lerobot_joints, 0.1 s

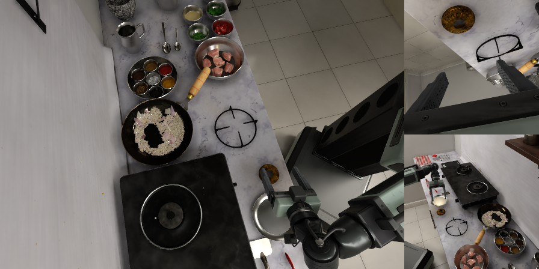R joints 31 24 -50 -108 -73, 353 -398 953, -64 -46 -61, 57 -82 3, 88. Torso joints 610. Camera 583 -528 1665, -28 -18 -94, -52 85 -1
{"j1.pos": 30.9, "j2.pos": 23.6, "j3.pos": -49.7, "j4.pos": -108.0, "j5.pos": -73.3, "grip.pos": 80, "t1.pos": 610.2}

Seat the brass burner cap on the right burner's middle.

{"j1.pos": 31.0, "j2.pos": 23.6, "j3.pos": -49.6, "j4.pos": -107.9, "j5.pos": -73.3, "grip.pos": 80, "t1.pos": 594.7}
